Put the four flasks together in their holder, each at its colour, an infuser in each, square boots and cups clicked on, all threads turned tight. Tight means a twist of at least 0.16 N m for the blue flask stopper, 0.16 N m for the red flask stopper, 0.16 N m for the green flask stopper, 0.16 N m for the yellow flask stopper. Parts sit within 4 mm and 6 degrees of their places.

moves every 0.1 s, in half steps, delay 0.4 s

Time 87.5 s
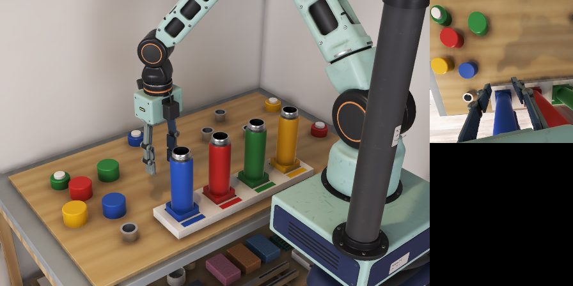C531 R470685530500600499568500574056e530551517

R475526436
R484516465
hold
R501500498
hold
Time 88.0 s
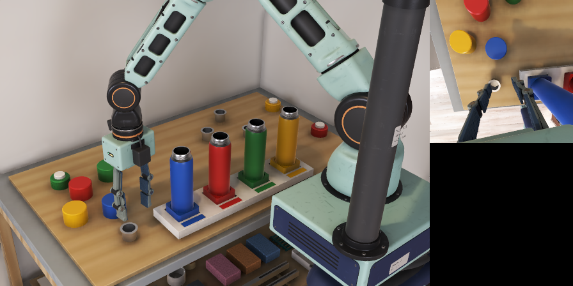C531 R458696502501600500568499573056e513557505

R500500500
R502508501
R502520501
R502522501
R499518502
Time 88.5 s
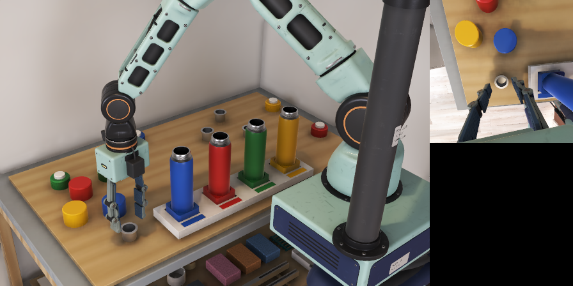C531 R456698498501600499568500573056e511558502

R500512500
hold
hold
R500500500499500502479
R500500500
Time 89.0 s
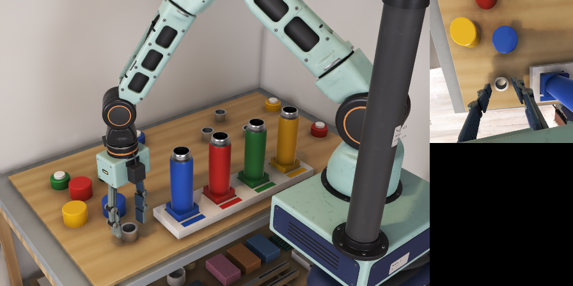C531 R456702498501600499568500573056e509560503

hold
hold
hold
R500484500
R500464500502500501495
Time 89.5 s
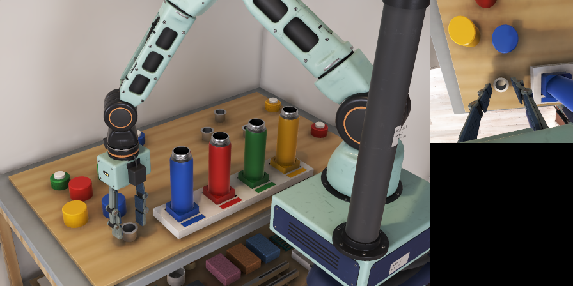C531 R456703498500600499568501573049e509561503

R505436503e536462498
R510412506e554450500
R517396510503500502500e567438489
R526394515505498503500
R533396520506498506500
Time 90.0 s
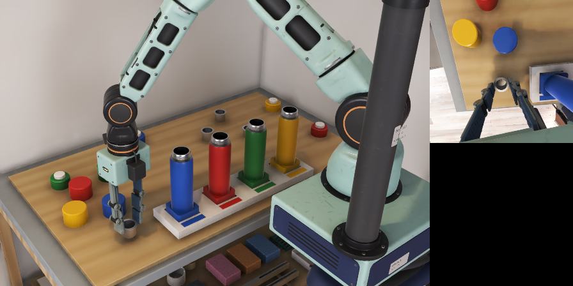C531 R456699498499600499568501573038e511558502

R539398524508500507500
R549404527508500507500
R558412532508498507500
R570436539
R578460545502500501500
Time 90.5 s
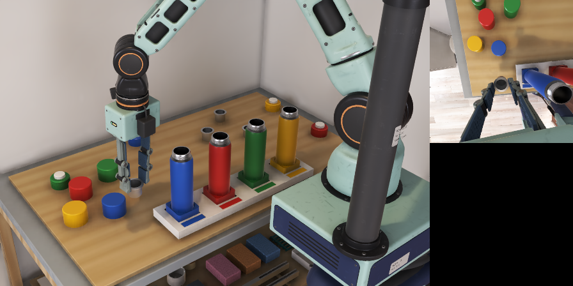C531 R461671501495600503568501574038e530541498

R569484541
R548502529
R526510515
hold
R500500500501500498500
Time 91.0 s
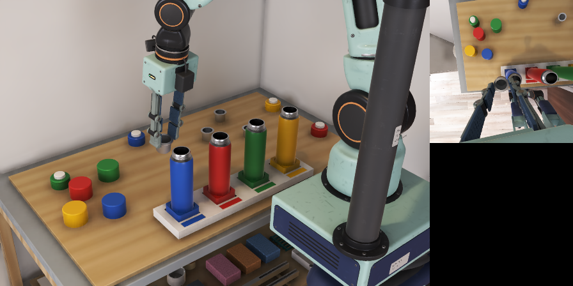C531 R479651511489599508567501574038e555529485

hold
hold
R500508500
R500520500
R501522498
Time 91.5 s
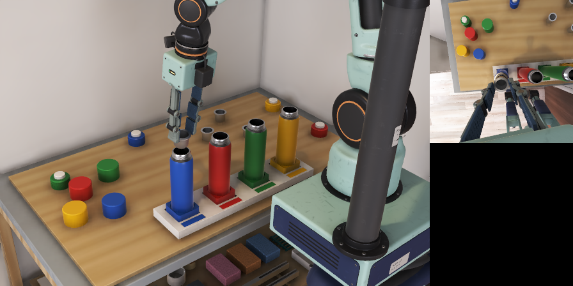C531 R486651515490599509567500574038e558528483

R501514498499500497500
R500516500493500491500
R494524506486500485500
R493526508486500485500
R495522504492500490500
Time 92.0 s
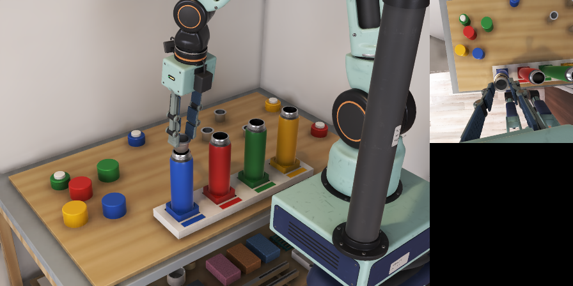C531 R486654515490599509567500574038e557529484

R500514500
R500504500500500500500
hold
hold
R500500500500500500526
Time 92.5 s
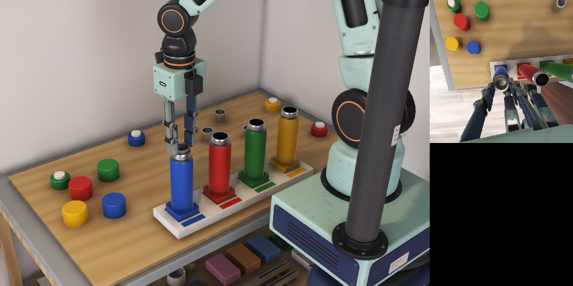C531 R485660516501600500567500574038e549533495

hold
hold
hold
hold
hold
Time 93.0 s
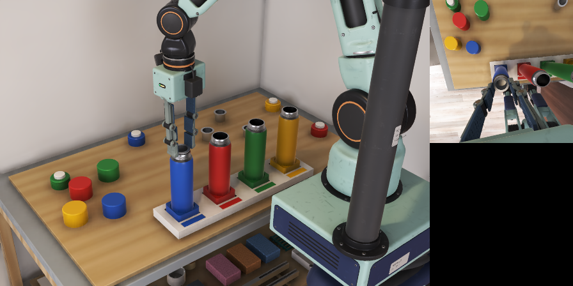C531 R485661516501600500567500574041e548533495

hold
R500486500
R499468502
R490476520
R477500549
R462520582
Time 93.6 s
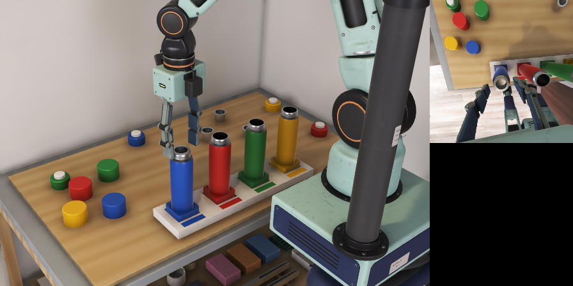C531 R485661516501600500567500574064e548533495

R453528605
R453534614
R455542613e460562583
R461554612
R467562609
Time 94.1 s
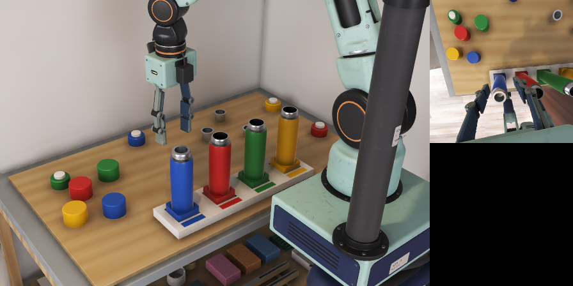C531 R479659529501600499567500574064e546535501

R468566607502498504500
R466566608504496505500
R461562607508492510500
R453558609511486516500
R450554607514482520500
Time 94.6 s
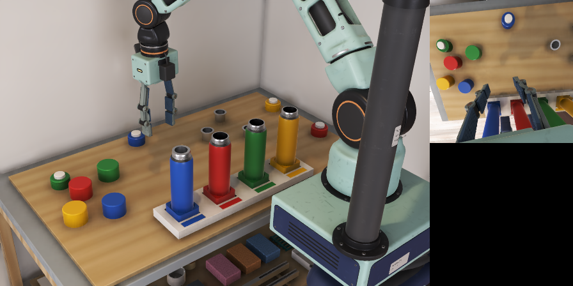C531 R468674560502600499567500574064e534553523

R446552605516480519500
R454546589514484515500
R466538564509490512500
R481522535507494509500
R490506513
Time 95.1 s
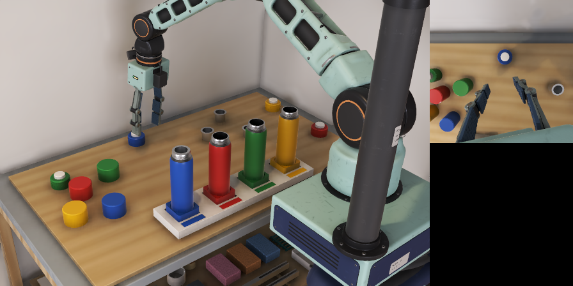C531 R457690589490599505558501581064e527577538

hold
R497498501
hold
hold
R497510501
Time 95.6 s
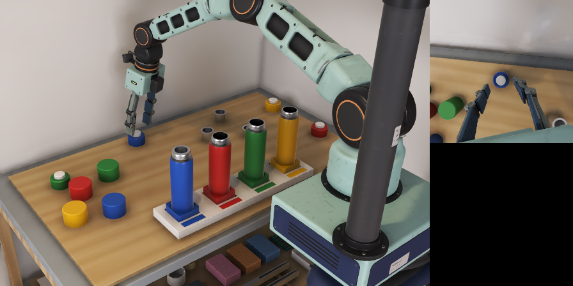C531 R450697601483598510552500585064e525591543

R496524502
R495536504501502498500
R492540505
R492536505
R496528502
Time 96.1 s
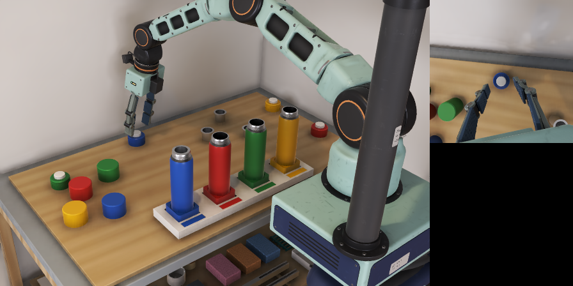C531 R450699601483598510552500585064e524592543

R499516502
hold
hold
R500500500500500500478
hold
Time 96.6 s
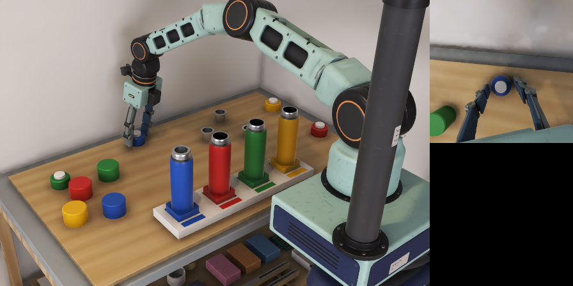C531 R449708602484598511553500585064e521600543

hold
hold
hold
hold
R500498500500500500492
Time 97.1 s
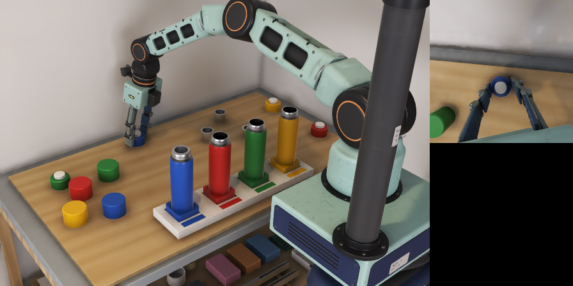C531 R449708602483598511553499585048e521600543

R500484500
R500460500500498500500
R507434485498486499500
R514418464498468496500
R522416441498456496500e544416496
R532428419497448493500e550418495
